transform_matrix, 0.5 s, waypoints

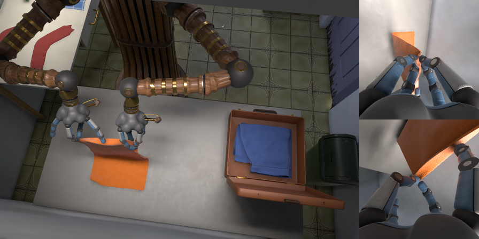R 692 -101 306, 57 1 -82, 82 2 57, 0, tips 0 -11 175, 116 0 177, 0 8 173, -115 0 177. L 687 150 303, 58 1 -82, 53 76 39, 0, tips 0 11 182, 13 -1 181, 1 -8 183, -13 5 181. Base. Camera 953 423 1477, -33 -7 -94, -15 99 -2
right matrix: -0.020 0.818 0.575 0.692 1.000 0.020 0.007 -0.101 -0.006 0.575 -0.818 0.306; gripper: 0.000; thumb: 0.000 -0.011 0.175; index: 0.116 0.000 0.177; middle: 0.000 0.008 0.173; ring: -0.115 0.000 0.177
left matrix: -0.621 0.529 0.579 0.687 0.655 0.755 0.013 0.150 -0.430 0.387 -0.816 0.303; gripper: 0.000; thumb: 0.000 0.011 0.182; index: 0.013 -0.001 0.181; middle: 0.001 -0.008 0.183; ring: -0.013 0.005 0.181
base: 0.000 0.000 0.000

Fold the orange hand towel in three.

right matrix: -0.020 0.830 0.557 0.663 1.000 0.021 0.004 -0.102 -0.008 0.557 -0.830 0.282; thumb: 0.000 0.004 0.164; middle: 0.000 -0.012 0.158; ring: -0.116 0.000 0.176
left matrix: -0.630 0.537 0.561 0.659 0.654 0.756 0.011 0.149 -0.419 0.374 -0.828 0.279; thumb: 0.000 -0.020 0.161; index: -0.026 0.000 0.151; middle: 0.000 0.037 0.152; ring: 0.025 0.000 0.151
